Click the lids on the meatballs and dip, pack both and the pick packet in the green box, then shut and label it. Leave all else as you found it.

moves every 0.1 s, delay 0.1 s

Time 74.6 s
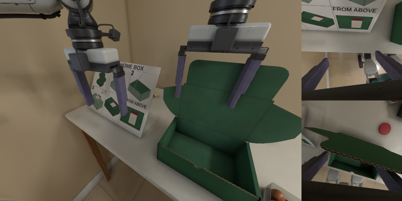C531 R538538313500600500593500463128e575485249 L464549317500600500593500463128e398491282 E522531

hold
E491502
E467506
E433512
E400517
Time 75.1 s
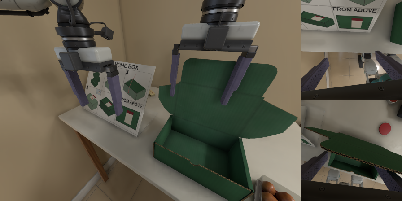C532 R531538316500600500595500470128e573484255 L458549315500600500595500470128e395490275 E518532

E378521
E369522
E377521
E399518
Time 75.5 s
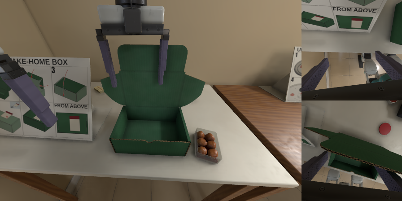C537 R484536320500600500598500520128e551483287 L421547283500600500598500520128e386488217 E489537

E433512
hold
hold
hold
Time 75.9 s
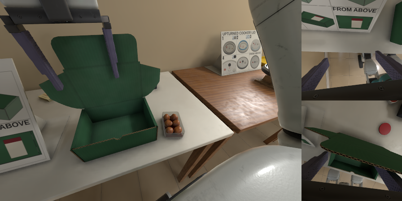C540 R459535312500600500588500548128e532481299 L409546258500600500588500548128e394487184 E472540

hold
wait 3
R500498500 L500498500
R500493500e500493500 L500493500e500493500
R500487500e500486500 L500487500e500487500
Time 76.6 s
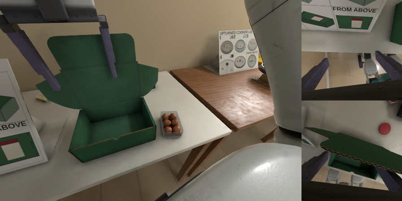C540 R458535311500600500588500548128e531481300 L408545257500600500587500549128e394487184 E471540

R500482500e500481500 L500482500e500482500
R500478500e500480500 L500479500e500480500
R500473500e499479499 L500474500e502477500
R500476500e499479499 L500475500e501478500
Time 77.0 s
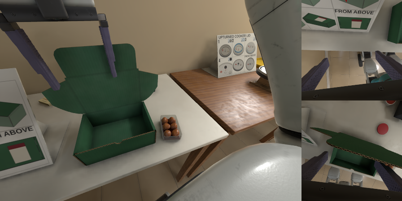C540 R458534311500600500587500548128e531481299 L408545257500600500587500549128e394487184 E471540

R500480500e500479500 L500479500e500479500
R500481500e500479500 L500481500e500480500
R500480500e500480500 L500480500e500480500
R500480500e500480500 L500481500e500480500
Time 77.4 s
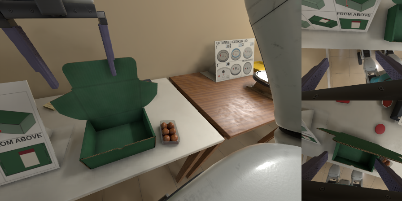C540 R458534311500600500587500548128e531481299 L408544257500600500587500549128e395487184 E471540

R500480500e500480500 L500481500e500480500
R500480500e500480500 L500480500e500480500
R500479500e500480500 L500479500e500480500
R500480500e500480500 L500479500e500480500
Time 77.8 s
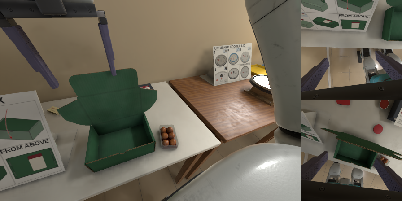C540 R458533311500600500587500548128e531481299 L408544257500600500587500549128e395487184 E471540

R500481500e500480500 L500480500e500480500
R500481500e500480500 L500481500e500480500
R500480500e500480501 L500481500e500480500
R500480500e500480501 L500480500e500480500
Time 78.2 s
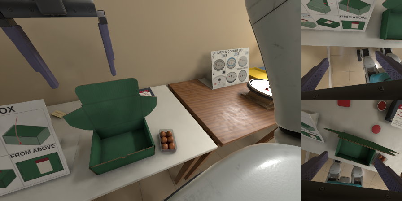C540 R458533311500600500587500548128e531481299 L408544257500600500587500549128e395487184 E471540

R500481500e501480500 L500481500e499480500
R500484500e501480501 L500484500e499481500
R500489500e502483502 L500490500e498485499
L500496500
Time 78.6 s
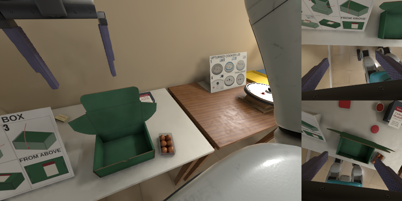C540 R458534311500600500587500548128e531481299 L408545257500600500587500549128e395487184 E471540

hold
hold
hold
hold
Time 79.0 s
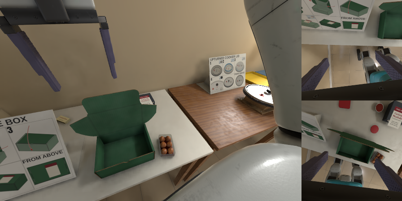C540 R458535311500600500588500548128e531482300 L408546257500600500587500549128e394487184 E471540

R503503511500500500493 L500499500
R506507524500500500482
R508511535
R509513540500500500471
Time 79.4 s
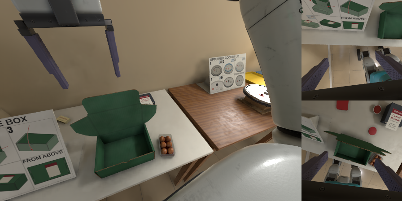C540 R460537318500600500587500549125e532483302 L408546257500600500587500549128e394487184 E471540

R509514541
R509514542500500500489
R510514541e499512510
R509513539501500500495
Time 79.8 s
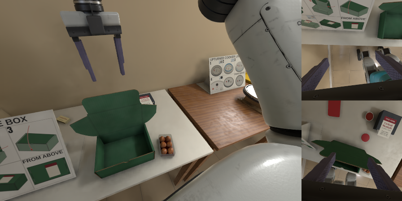C540 R464544336500600499587501549088e532489309 L408546257500600500587500549128e394487184 E471540

R507509531
R505507522
R503503511
R501501504
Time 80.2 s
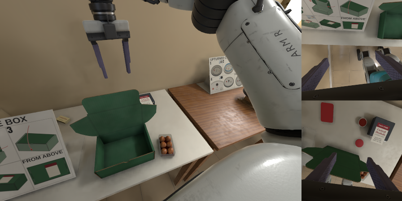C540 R466548348500600499587500549083e531494312 L408546257500600500587500549128e394487184 E471540

hold
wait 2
L499500500
L498499499500499500500
L496498497501498500500
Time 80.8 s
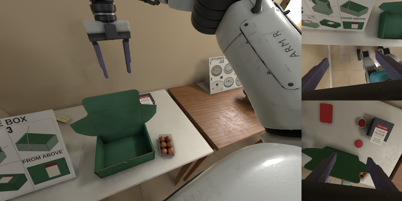C540 R467548349500600500587500549083e531494312 L408546257500600500587500549128e394487184 E471540

L494498496502497500500e501501491
L492497494502496499500e502501489
L491496493502495499500e501503488
L489496491502495499500e500504486
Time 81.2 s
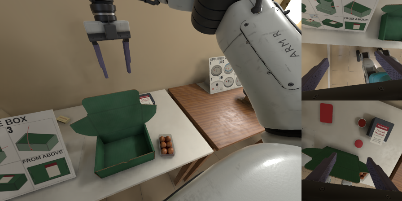C540 R466548349500600500587500549083e531494312 L406545255501600502585498552128e394488180 E471540

L488496490503494499500e500505484
L487496489503493499500e501507482
L486497487503493498500e501509481
L486497487504493497500e501510479
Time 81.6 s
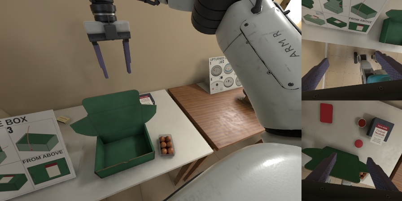C540 R467548349500600500587500549083e531494312 L401543251502600507580494560128e394491173 E471540

L486498486504492497500e500512478
L487500485504492497500e500514479
L488501486504493496500e499517479
L489502486505493495500e499519480
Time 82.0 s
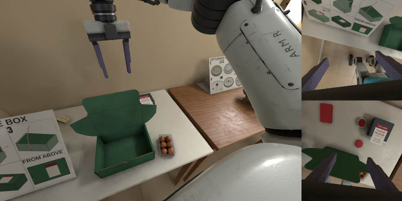C540 R466548349500600500587500549083e531494312 L395542245506599514572486568128e394496163 E471540

L490504487505493494500e498521481
L492506489505494493500e497523483
L494507491505495493500e496525486
L496508493505497492500e496526488
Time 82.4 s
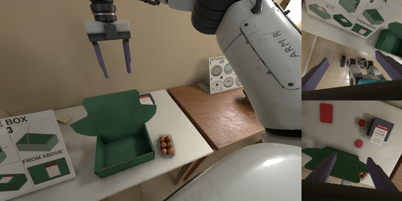C540 R466548349500600500587500549083e531494312 L391544239514596523563473573128e393507155 E471540

L498509495505498492500
L501510498504499492500
L503511502504500492500e491527500
R500500500 L506511505504502492500e489529504
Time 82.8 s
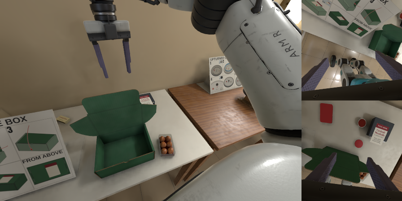C540 R466547349500600500587500549083e531494312 L390548237524592532556460572128e391518151 E471540

L508510508503503493500e489526507
L510509510502504494500e488524511
L512508512502506495500e487522515
L513506514502507496500e486518518
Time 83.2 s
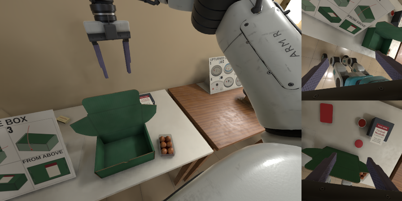C540 R466548349500600500587500549083e531494312 L393552241536586535554450568128e386530153 E471540

L514504515501508496500
L516503516500508498500
Re501500500 L516502516500508499500e489506524
L516500515500509501500e491501523
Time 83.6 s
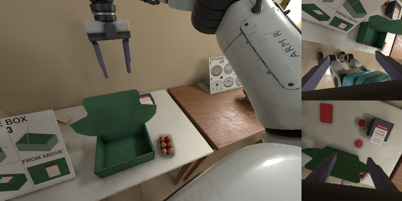C540 R466547349500600500587500549083e531494312 L399554247544584532559446560128e381537162 E471540

Re500499500 L517498515499510502500e491496525
L516499513498509503500e493493525
L513498511497508505500e494490524
L512497509497507506500e495487524
